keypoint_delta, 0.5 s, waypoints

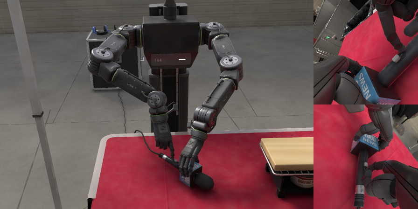R 18 762 1149, -5 98 17, 27 18 -95, 0, tips 28 65 79, 24 92 102, 4 33 54, -8 32 49, -18 31 46. L 106 777 1038, 12 98 -13, 74 0 67, 62, tips 13 -3 105, 18 -77 106, 3 -78 105, -10 -78 102, -23 -78 91. Camera 828, -1 44 90, 100 2 0

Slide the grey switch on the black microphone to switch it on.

R508501492500500499500500499t500500500i500500500m500500500r500500500l500500500 L500500500488501489510500510t501476498i499513500m500506500r500505500l500501501
